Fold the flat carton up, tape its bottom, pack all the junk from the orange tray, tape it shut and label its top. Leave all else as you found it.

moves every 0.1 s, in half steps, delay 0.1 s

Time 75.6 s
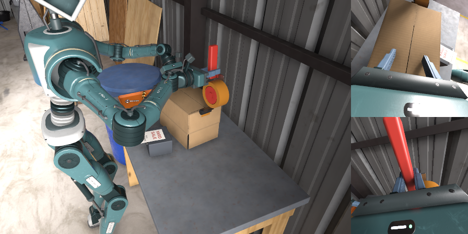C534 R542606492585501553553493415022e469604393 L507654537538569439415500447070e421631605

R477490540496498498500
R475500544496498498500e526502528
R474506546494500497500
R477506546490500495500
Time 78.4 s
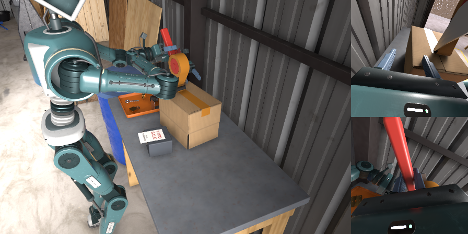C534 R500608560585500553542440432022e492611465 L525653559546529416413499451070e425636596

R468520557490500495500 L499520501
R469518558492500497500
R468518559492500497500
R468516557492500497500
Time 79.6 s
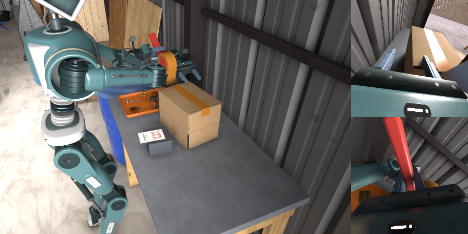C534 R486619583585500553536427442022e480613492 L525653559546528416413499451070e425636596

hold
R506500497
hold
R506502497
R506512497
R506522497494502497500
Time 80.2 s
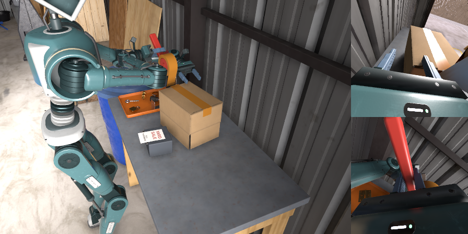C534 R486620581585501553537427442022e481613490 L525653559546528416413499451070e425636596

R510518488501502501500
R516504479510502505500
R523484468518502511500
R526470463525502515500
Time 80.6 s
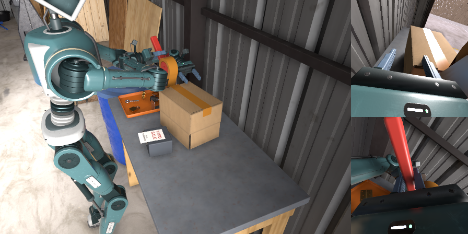C534 R488623580585501553539432438022e482616488 L525653559546528416413499451070e425636596

R521462470532502520500
R513462485532502520500
R504474496522500512500
hold
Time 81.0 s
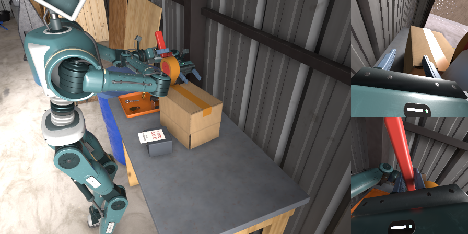C534 R492616573585501553547454425022e485618481 L525653559546528416413499451070e425636596

hold
hold
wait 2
R503500503
hold
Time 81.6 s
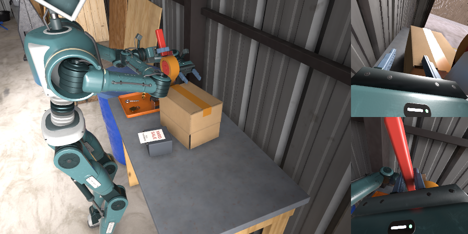C534 R492614573585500553548458423022e485618481 L525653559546528416413499451070e425636596

hold
hold
R509446489508500506500 L498496504508500503500
R517394477518500514500 L498474507511500503500
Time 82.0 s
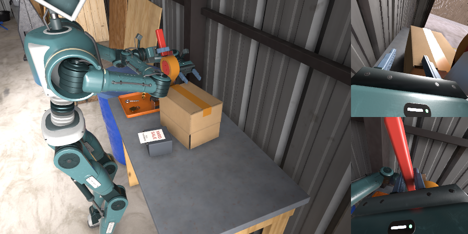C534 R492614574585501553548458423022e485618481 L525653559546529416413499451070e425636596

R520380471525502521500 L500456506
R515400470530504530500 L497460503506500500500
R514428468535506541500 L498476504
R514452465539508551500 L500488503
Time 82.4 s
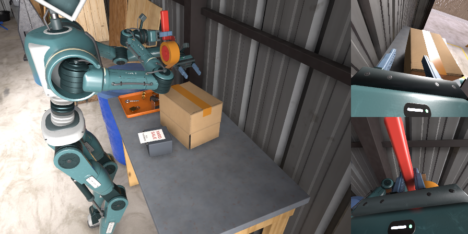C534 R496591567585507552553486416022e487612479 L524646561546534418413500451070e425633599

R519474453541512557500 L500492500
R523484439543518561500 L499494499
R526496425541522560500 L499494499
R529504414541524560500 L500494500
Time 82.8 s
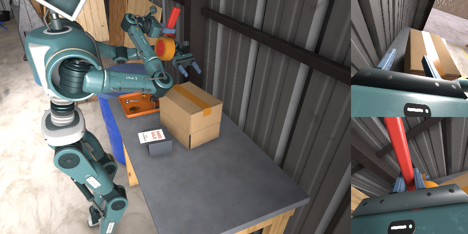C534 R500586556582529549540534415022e486617480 L524644561546534418413500451070e425633600

R536514400538528560500 L500492500e502490509
R540524390536532560500e521506432 L501492499e501490507
R542534383534536558500e544474379 L500492500e500496503
R544538376533540557500e539472359 L500490500
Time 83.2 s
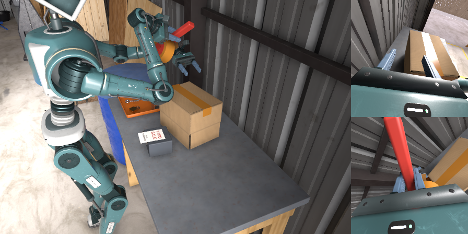C534 R507590535574551545500566425022e486623473 L524643561546534418413500451070e425631601

R541544376530542554500e516496369 L499490499
R539552377527542551500e497510375 L500490500
R539558380525544548500e485506368 L500490500
R539562383521544546500e474492359 L500490500
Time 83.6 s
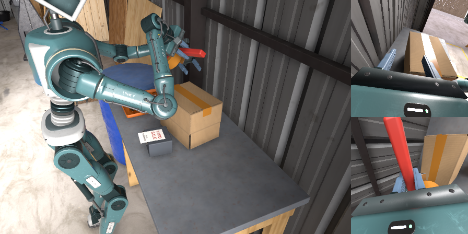C534 R516600508563568537454571447022e490621444 L524641561546534418413500451070e425631601

R539566386519546545500e461480354 L499492499
R536572388518548543500e450470359 L499492499
R533578391518550540500e443476381 L500492500
R532582395515550540500e444494413 L499492501
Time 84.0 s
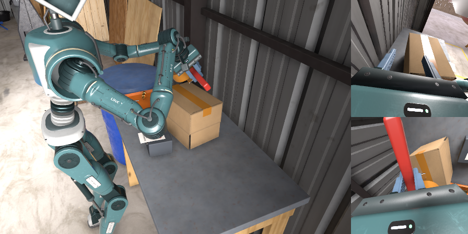C534 R525615484550582528420556479022e483617414 L524639561546534418413500451070e425630602

R530586399513550537500 L499492501
R528592404510552534500 L500492500
R525600412507554534500 L500494500
R523604419506556533500 L500494500
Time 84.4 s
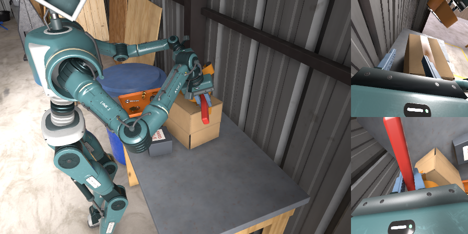C534 R531635463535592519407532517022e472616399 L524637561546534418413500451070e425629602

R519608429504556531500 L500494500
R516614434503556530500 L500494500
R512620445499556528500 L500496500
R508622458496556525500 L500496500
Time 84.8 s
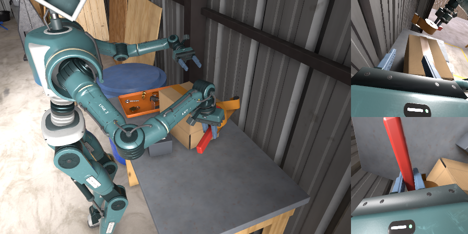C534 R536660447518598509418510556022e468621397 L524636561546534418413500451070e425629602

R504626466495556524500
R503620473493552522500
R502574487495532513500 L500498500
R500522500
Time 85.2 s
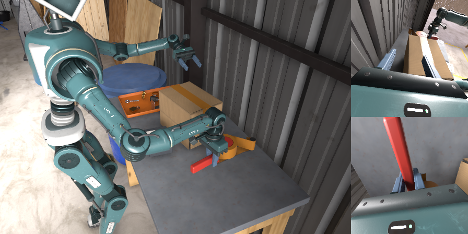C534 R537686440500600499446501584022e469630404 L525636561546534418413500451070e425629602

hold
hold
R501496501504500499500
hold
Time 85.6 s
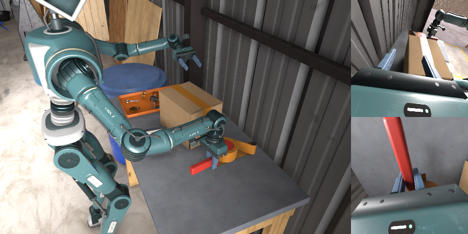C534 R537687440501600499447501585022e470631406 L525635561546534418413500451070e425629602

B500498500
B500494500
R501498501 B500487500
R501498501503500497500 B501480500
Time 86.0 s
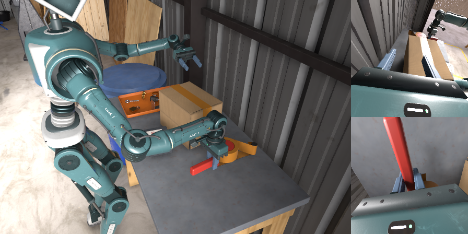C534 R537687439500600500447500585022e470631404 L525635559546534418413500451070e426629601

B501475501
R501498499 B501471501
B500468501
B500465501
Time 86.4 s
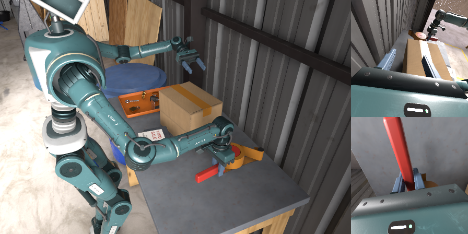C534 R542687429501600500447500585022e474631395 L530635550546534418413500451070e430629592

B501465501
B501466501
B501469501
B501473500
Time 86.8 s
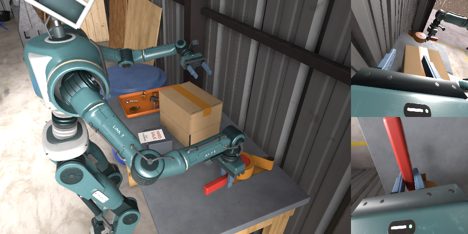C534 R548687416501600500447500584022e480631382 L536636536546534418413500451070e435629579

B500478500
B500484500
B500490501
hold
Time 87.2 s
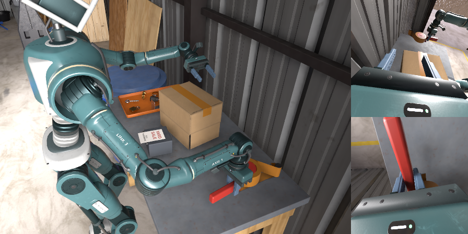C534 R552687408501600501446500584022e484631373 L539635528546534418413500451070e439629570

hold
hold
hold
hold
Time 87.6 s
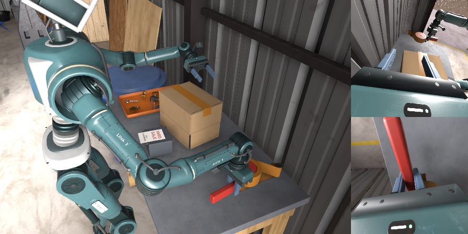C534 R552687408501600500446500584022e485631372 L539635528546534418413500451070e439629569

R499532499
R499564496
R497572494
R500556497
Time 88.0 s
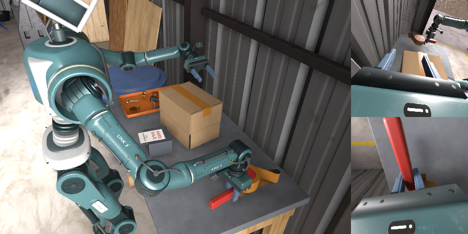C534 R552696407501600500446500584022e484633373 L539635528546534418413500451070e439629569

R499540499
R500524500
R501510501
hold
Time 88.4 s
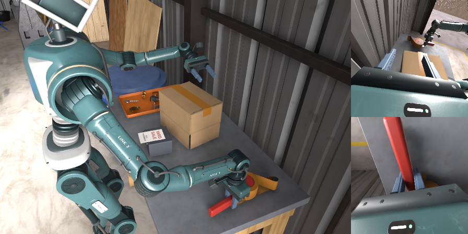C534 R552704407501600500446500584022e484637376 L539635528546534418413500451070e439629569

R500498500
hold
R500500500500500500528
hold
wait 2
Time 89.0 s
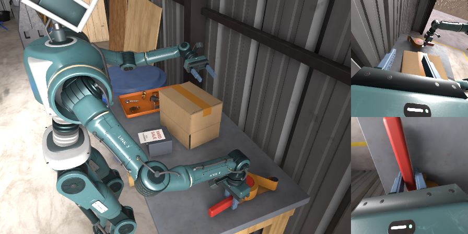C534 R552704407501600500446500584031e484637376 L539635528546534418413500451070e439629569

hold
hold
hold
hold
R500446500500500500520
